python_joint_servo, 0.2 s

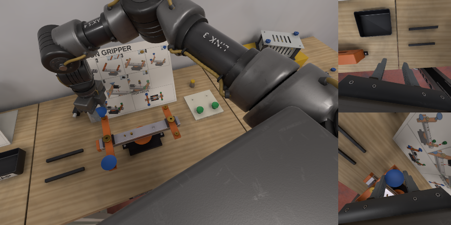R joints 98 -7 -113 74 -69 14 122, 544 15 1003, 0 0 -100, 76 -65 0, 45. L joints 118 51 -128 116 -69 8 -58, 460 380 1057, 0 0 -100, -47 -88 0, 43. Torso joints 834. Base. Head -30 56. Camera 112 -36 1518, 48 -28 -83, -50 -86 0
right.servo_j([1.714, -0.114, -1.975, 1.286, -1.201, 0.250, 2.131])
right.gripper.move(0.045)
left.servo_j([2.054, 0.896, -2.234, 2.021, -1.200, 0.147, -1.004])
left.gripper.move(0.043)
torso.move(0.834)
base.move(0.000, 0.000, 0.000)
head.move(-0.527, 0.977)

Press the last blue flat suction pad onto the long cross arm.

right.servo_j([1.701, -0.116, -1.979, 1.278, -1.197, 0.242, 2.134])
right.gripper.move(0.041)
head.move(-0.525, 0.976)
